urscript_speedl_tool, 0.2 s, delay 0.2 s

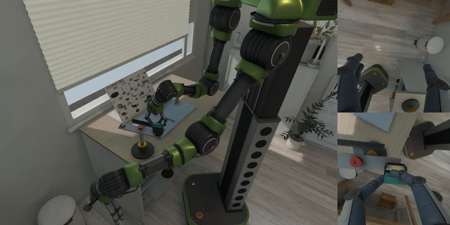R -60 733 861, 4 100 1, 99 -4 -13, 26, tips 0 -26 144, 12 0 145, -12 34 146. L -242 783 405, -9 100 -4, -84 -6 54, 126, tips 0 75 145, 12 -74 147, -12 -74 147. Base. Camera 1803, 1 60 80, 100 -1 0

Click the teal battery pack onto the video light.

speedl(in_tool([-0.002, -0.001, 0.022, 0.00, 0.00, 0.00]), a=5) # right
rq_move(234) # right
set_thumb([0.000, 0.036, -0.021]) # right
set_index([0.000, -0.029, -0.012]) # right
set_middle([0.000, -0.024, -0.017]) # right
speedl(in_tool([0.000, 0.000, 0.000, 0.00, 0.00, 0.00]), a=5) # left
rq_move(0) # left
set_thumb([0.000, 0.000, 0.000]) # left
set_index([0.000, 0.000, 0.000]) # left
set_middle([0.000, 0.000, 0.000]) # left
set_base([0.000, 0.000, 0.00])
